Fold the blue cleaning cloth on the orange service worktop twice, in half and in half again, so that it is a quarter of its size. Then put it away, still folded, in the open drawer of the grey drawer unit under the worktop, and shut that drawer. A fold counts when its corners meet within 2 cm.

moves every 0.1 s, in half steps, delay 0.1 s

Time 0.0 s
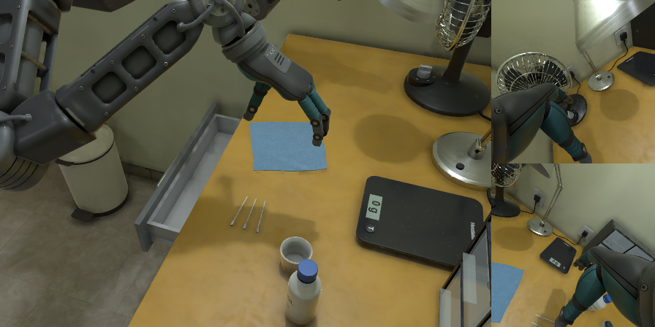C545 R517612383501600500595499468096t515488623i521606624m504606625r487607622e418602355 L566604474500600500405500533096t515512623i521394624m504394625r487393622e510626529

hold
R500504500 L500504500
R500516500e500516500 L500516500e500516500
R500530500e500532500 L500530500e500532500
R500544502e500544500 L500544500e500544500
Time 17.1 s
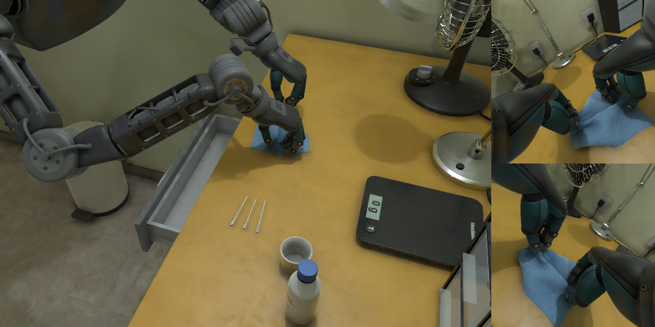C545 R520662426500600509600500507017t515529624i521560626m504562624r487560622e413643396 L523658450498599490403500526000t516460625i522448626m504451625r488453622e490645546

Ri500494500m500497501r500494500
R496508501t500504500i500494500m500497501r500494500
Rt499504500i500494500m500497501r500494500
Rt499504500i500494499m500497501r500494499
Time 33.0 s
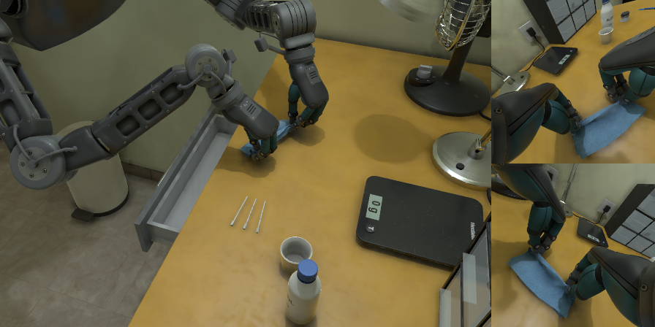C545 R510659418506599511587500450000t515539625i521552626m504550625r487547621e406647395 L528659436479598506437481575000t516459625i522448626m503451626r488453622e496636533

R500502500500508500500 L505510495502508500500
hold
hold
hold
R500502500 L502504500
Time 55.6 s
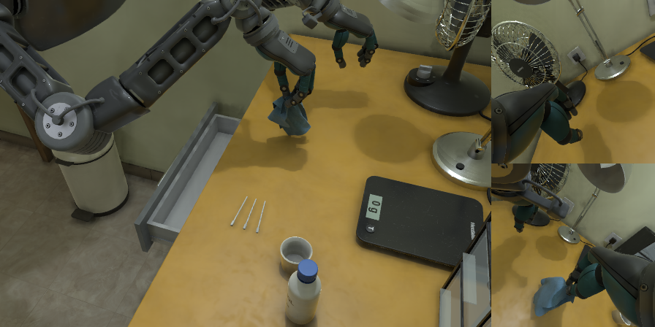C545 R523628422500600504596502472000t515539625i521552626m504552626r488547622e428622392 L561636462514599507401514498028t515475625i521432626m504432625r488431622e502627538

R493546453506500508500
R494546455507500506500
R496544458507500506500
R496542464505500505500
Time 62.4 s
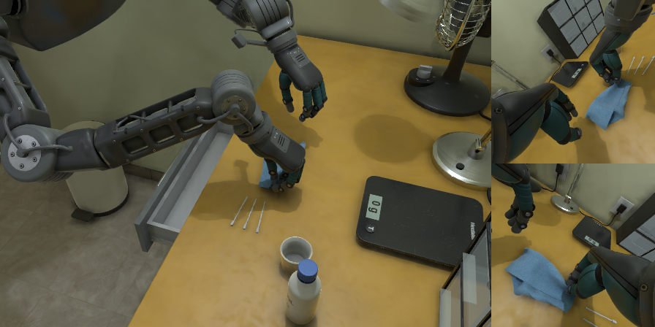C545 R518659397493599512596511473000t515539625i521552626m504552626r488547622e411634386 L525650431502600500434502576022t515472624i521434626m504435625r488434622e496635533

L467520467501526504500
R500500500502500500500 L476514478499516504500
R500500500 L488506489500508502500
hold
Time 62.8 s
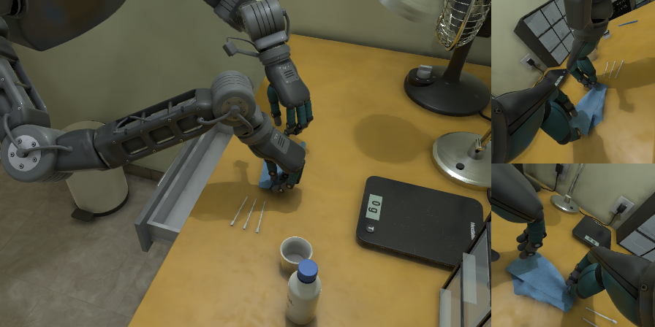C545 R518659397492599513596511473000t515539625i521552626m504552626r488547622e411634386 L520653426500600500445500584022t515472624i521434626m504435625r488434622e495636531

hold
hold
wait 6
L507504497498492501500
L514510493497480503500
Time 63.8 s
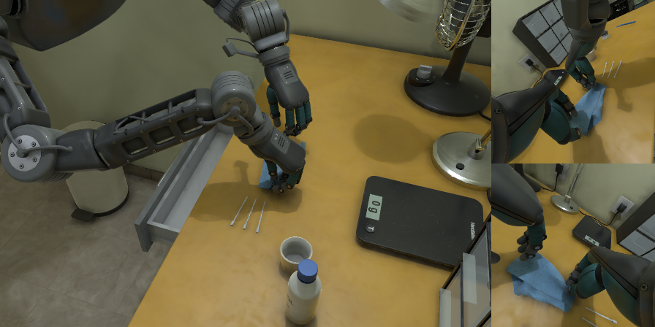C545 R518659397492599513596511473000t515539625i521552626m504552626r488547622e411634386 L520653426500600500445500584022t515472624i521434626m504435625r488434622e495636531

L522520487494466507500
L527526482492454508500
L531532481490452508500
L526532484490458506500e488506481
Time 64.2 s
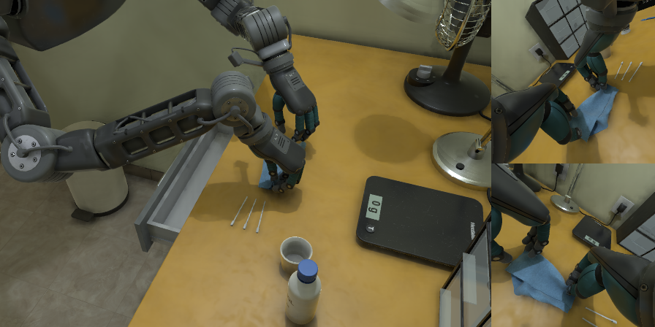C545 R518659397492599513596511473000t515539625i521552626m504552626r488547622e411634386 L524656423496600496428500570022t515472624i521434626m504435625r488434622e493638528

L519528490495470505500
L510520494497484503500
L505514497
L502510500
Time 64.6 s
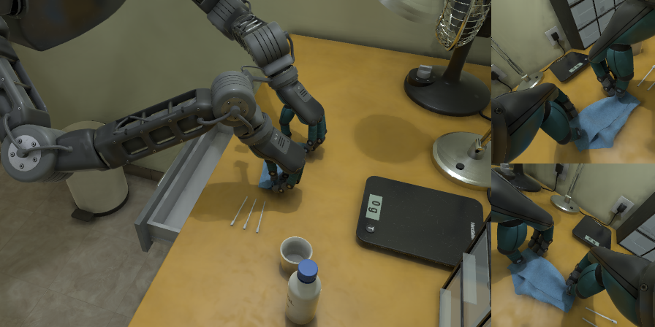C545 R518659397492599513596511473000t515539625i521552626m504552626r488547622e411634386 L528662420493599490415500552022t515472624i521435626m504435625r488434622e490639524

hold
hold
hold
L500504500
L500508500
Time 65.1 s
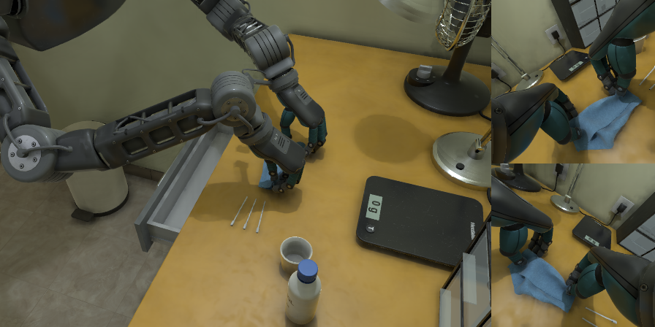C545 R518659397492599513596511473000t515539625i521552626m504552626r488547622e411634386 L528663420493599490414500552022t515472624i521435626m504435625r488434622e490639525

hold
L498506500500498500500
hold
Lt501499501
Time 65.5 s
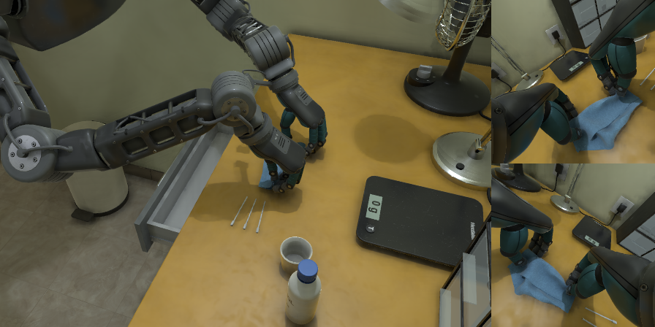C545 R518659397492599513596511473000t515539625i521552626m504552626r488547622e411634386 L528663420494599489414500551022t515472624i521435626m504435625r488434622e490639524

Li500502500m500500501r500501500
Lt501495501i500506500m500504501r500505500
L498508501t500494500m500505500
Lt500493500i500506500m500506500r500505500
Lt500493500i500506500m500506500r500505500
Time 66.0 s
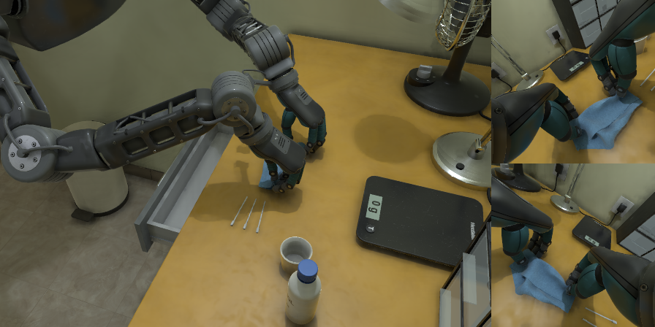C545 R518659397492599513596511473000t515539625i521552626m504552626r488547622e411634386 L528663420494599489414500551015t515469625i521439626m504438626r488438622e490639524

L500508502t500494500i500506500m500505500r500505500
Lt500493499i500507499m500506499r500505500
L500508502t500492499i500507499m500506499r500506500
L500506502t500495499i500507499m500506500r500505500
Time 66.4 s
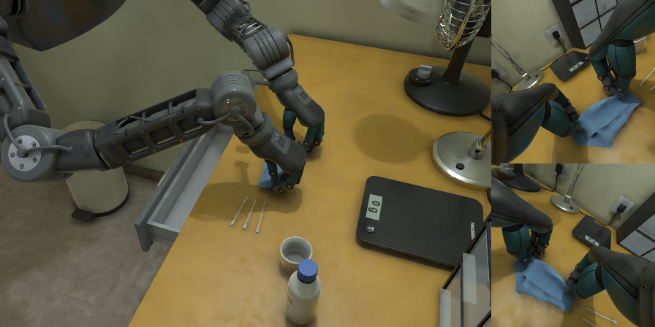C545 R518659397492599513596511473000t515539625i521552626m504552626r488547622e411634386 L528663420493599489414500551004t515464625i521445626m504444626r488444622e490639524

Lt500497499i500507498m500505500r500506500
Lm500506499r500505500
Lt500491498m500502499
L498506501t500485496i499505498m500502498
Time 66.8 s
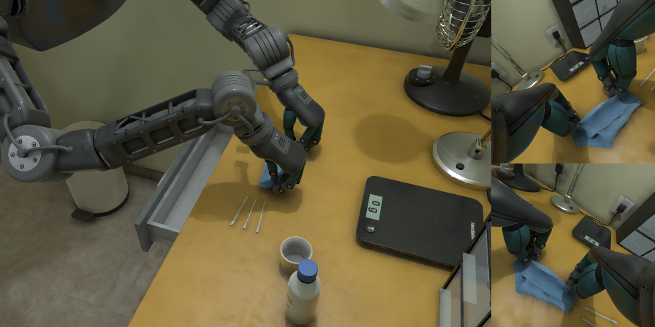C545 R518659397492599513596511473000t515539625i521552626m504552626r488547622e411634386 L528663420494599489414500551000t516465626i521451625m504450626r488451622e490639524

Lt501481495i499507498m501503498
hold
Li499508497
hold
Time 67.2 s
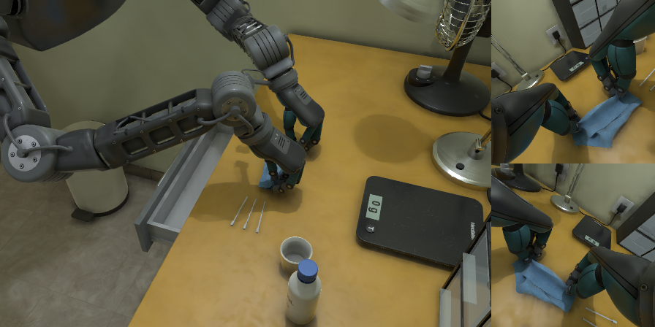C545 R518659397492599513596511473000t515539625i521552626m504552626r488547622e411634386 L528663420494599489414500551000t516463626i522449626m504449626r488453622e490639524

L500504500
L500500502
R500496502500500498500 L500494502
R499490504499500498500 L499486504
R501480504499498496500 L499472506
R501472506499496496500e498488491 L496462509
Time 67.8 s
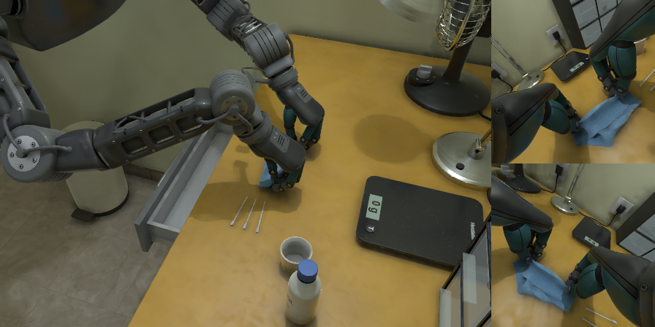C545 R518658397493599513596510473000t515539625i521552626m504552626r488547622e411634385 L528662421494599489414500551000t516461626i522448626m504450626r488453622e490639524

R502462509499494494500 L495454511500498500500
R499458512497494493500 L494452515
R498456516499496494500 L496450518
R498454518499498496500 L495450521e517484508
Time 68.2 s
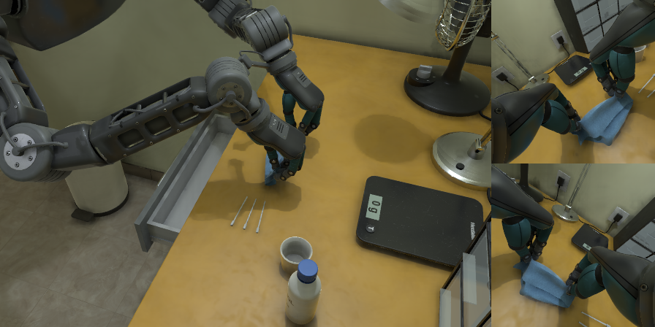C545 R518651399497599512597506476000t515539625i521552626m504552626r488547622e411632384 L527653423494599489414500550000t516461626i522448626m504450625r488453622e492637525

R497452520 L493450521e523476516
R495452519 L493452521e526472519
R495456519 L493456523e521476515
R494464517 L493464521
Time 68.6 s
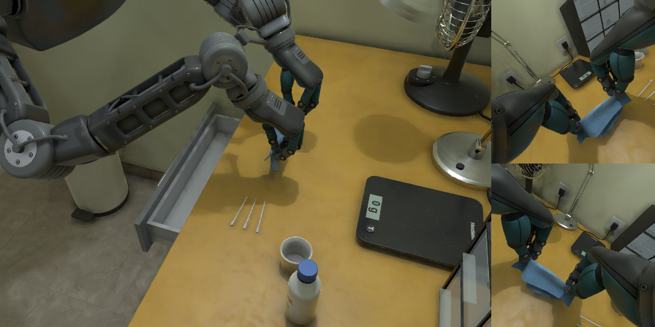C545 R518641403499599511597503477000t515539625i521552626m504552626r488547622e413629383 L526643427494599489413500550000t516461626i522448626m504450625r488453622e496633528

R495472513 L494472515
R496482507 L496482507
R499492504
L500498500
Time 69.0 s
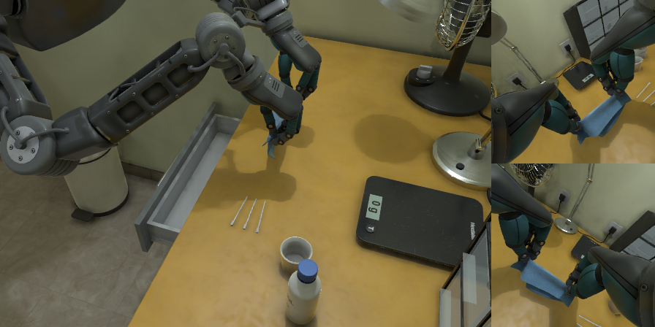C545 R517635406499599511597503477000t515539625i521552626m504552626r488547622e415627383 L525637430494599489413500550000t516461626i522448626m504450625r488453622e498630529

hold
hold
hold
hold
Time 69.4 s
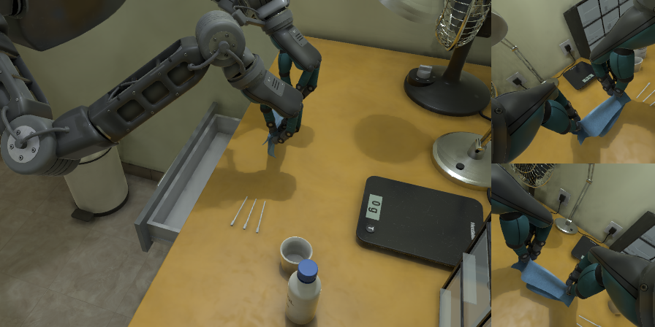C545 R517635406499599511597504477000t515539625i521552626m504552626r488547622e415627384 L525636431494599489414500550000t516461626i522448626m504450625r488453622e498630529

hold
hold
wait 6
R504502499499498496500 L504502499499500496500
R511502496498498491500 L511502498496500491500
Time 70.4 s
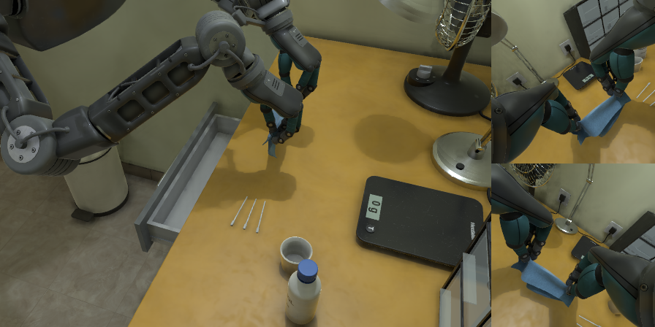C545 R517635406499599511597503477000t515539625i521552626m504552626r488547622e415627384 L525636430494599489414500550000t516461626i522448626m504450625r488453622e498630529

R518504494496500483500 L520504494491500486500
R525506491495502476500 L527506492488498481500
R527508488494500472500 L529508490487500478500
R529508488492500471500 L529508490485500476500
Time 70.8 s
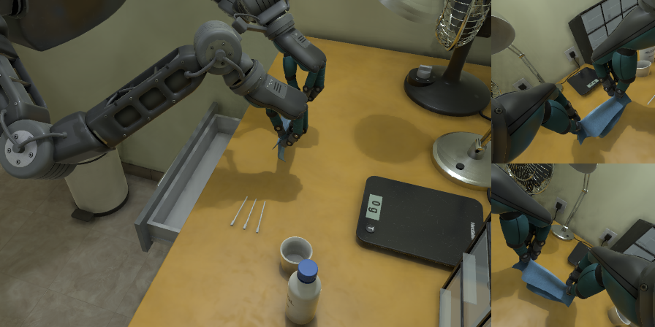C545 R522636404512599508597490477000t515539625i521552626m504552626r488547622e413630384 L530637429505598483414513549000t516461626i522448626m504450625r488453622e498632532

R527514490494500474500 L529514492487500478500
R522520495495500478500 L524520495490500481500
R514526495497500485500 L513524497493500488500
R504530499 L502528499496500493500
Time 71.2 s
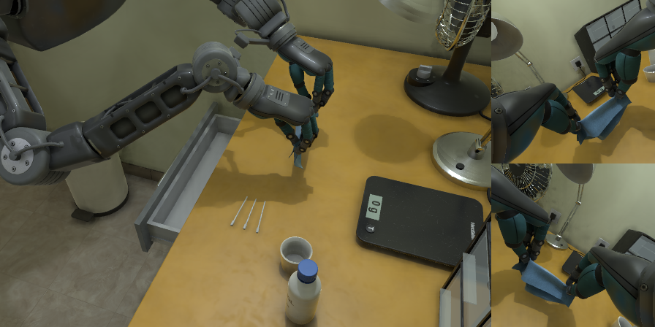C545 R527639402529596504594473478000t515539625i521552626m504552626r488547622e409634384 L536640427519595475417529548000t516461626i522448626m504450626r488453622e497635536

R491528502 L491528502498500500500
R482526506501500504500 L485526505501500502500
R473524508502500509500 L475524509504500507500
R471522510503500513500 L471522510507500512500
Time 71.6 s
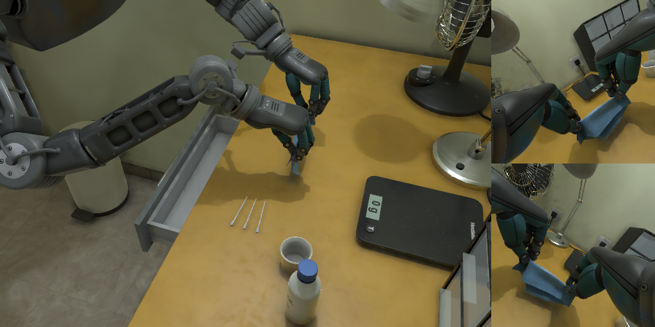C545 R525645403528596504594473478000t515539625i521552626m504552626r488547622e406637385 L533646428519595475417530548000t516461626i522448626m504450626r488453622e495638538

R471520512504500517500 L471520510508500516500
R473520512504500519500 L471520508510500519500
R473518508505500522500 L471518508512500519500e502494490
R475516509507500524500 L473518508513500522500
